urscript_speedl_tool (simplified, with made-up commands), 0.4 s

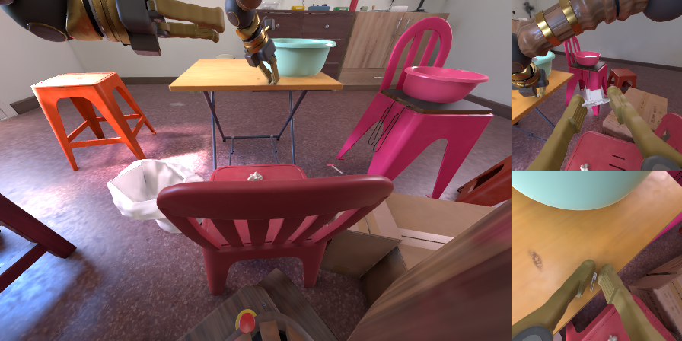R 59 135 641, 46 80 40, 65 0 -76, 7. L -72 1 369, 93 9 35, 36 -31 -88, 29. Camera 663, 1 65 76, 100 -1 0

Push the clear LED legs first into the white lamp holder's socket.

right: speedl(in_tool([0.001, 0.008, -0.002, -0.07, -0.03, 0.07]), a=5)
right: rq_move(233)
left: speedl(in_tool([0.000, 0.000, 0.000, 0.00, 0.00, 0.00]), a=5)
left: rq_move(255)
